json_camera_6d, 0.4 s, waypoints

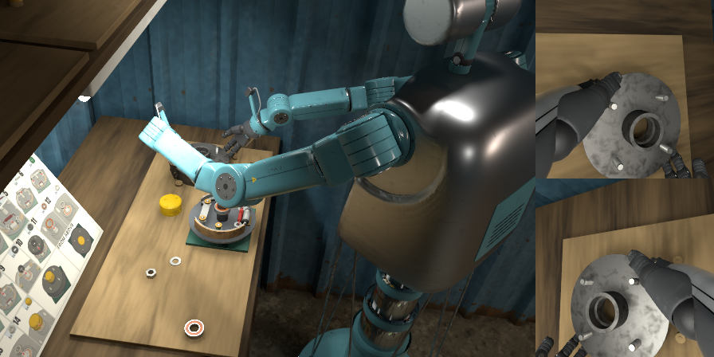R -152 -91 1443, -90 42 -15, -4 27 96, 35, tips 55 104 74, 27 148 91, 3 159 94. L -196 -83 1414, 68 -14 72, 53 -58 -61, 35, tips 55 -104 74, 27 -148 91, 4 -159 93. Base. Camera 962, 7 -77 -63
{"right": {"position": [-0.152, -0.091, 1.443], "rotation": [-0.444, -0.867, 0.225, -0.036, 0.268, 0.963], "gripper": 0.035, "thumb": [0.055, 0.104, 0.074], "index": [0.027, 0.148, 0.091], "middle": [0.003, 0.159, 0.094]}, "left": {"position": [-0.196, -0.083, 1.414], "rotation": [-0.507, -0.799, 0.324, 0.529, -0.585, -0.615], "gripper": 0.035, "thumb": [0.055, -0.104, 0.074], "index": [0.027, -0.148, 0.091], "middle": [0.004, -0.159, 0.093]}, "base": [0.000, 0.000, 0.000]}

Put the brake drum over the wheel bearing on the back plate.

{"right": {"position": [-0.160, -0.085, 1.425], "rotation": [-0.454, -0.866, 0.210, -0.140, 0.303, 0.943], "gripper": 0.018, "thumb": [0.056, 0.104, 0.074], "index": [0.027, 0.128, 0.110], "middle": [0.009, 0.137, 0.117]}, "left": {"position": [-0.182, -0.089, 1.420], "rotation": [-0.499, -0.801, 0.329, 0.471, -0.570, -0.673], "gripper": 0.019, "thumb": [0.056, -0.104, 0.075], "index": [0.026, -0.131, 0.108], "middle": [0.005, -0.139, 0.115]}, "base": [0.000, 0.000, 0.000]}
